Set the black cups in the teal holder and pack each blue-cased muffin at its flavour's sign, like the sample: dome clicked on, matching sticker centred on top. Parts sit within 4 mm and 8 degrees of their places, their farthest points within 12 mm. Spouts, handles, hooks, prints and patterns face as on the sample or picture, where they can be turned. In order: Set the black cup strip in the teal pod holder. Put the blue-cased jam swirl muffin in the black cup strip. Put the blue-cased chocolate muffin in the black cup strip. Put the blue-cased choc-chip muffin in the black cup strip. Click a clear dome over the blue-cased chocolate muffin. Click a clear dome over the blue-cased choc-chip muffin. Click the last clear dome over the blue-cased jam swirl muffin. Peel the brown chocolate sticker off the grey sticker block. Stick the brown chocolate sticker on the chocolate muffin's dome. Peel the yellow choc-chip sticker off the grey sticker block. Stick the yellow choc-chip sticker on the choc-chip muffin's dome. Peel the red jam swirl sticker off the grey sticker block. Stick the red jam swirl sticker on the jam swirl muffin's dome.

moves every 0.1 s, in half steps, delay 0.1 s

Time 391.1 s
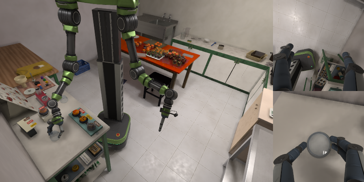C539 R351750409482582445405500531062t500460645i512537646m488541646e365659516 L558716421501600497456498410126t500575645i512426647m488426647e506658501

R515420517500490500500
R532408535500486500500
R555408556500484500500
R575420573500482500500
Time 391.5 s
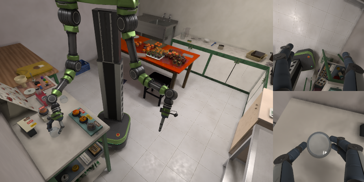C539 R354738412485582445403500526061t500460645i512537646m488541646e367661524 L558716421501600497456498410126t500575645i512426647m488426647e506658501

R589436584500480500500
R597452591499480498500
R600466594499478498500
R602478597499478498500
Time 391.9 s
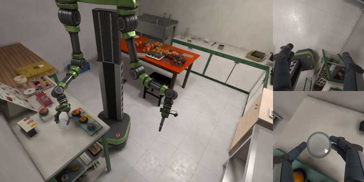C539 R368728425491582443401500516061t500460645i512537646m488540646e372664540 L558716421501600497456498410126t500575645i512426647m488426647e506658501

R604486597500478500500
R601496596500480500500
R597506591500482500500
R579516577499484498500
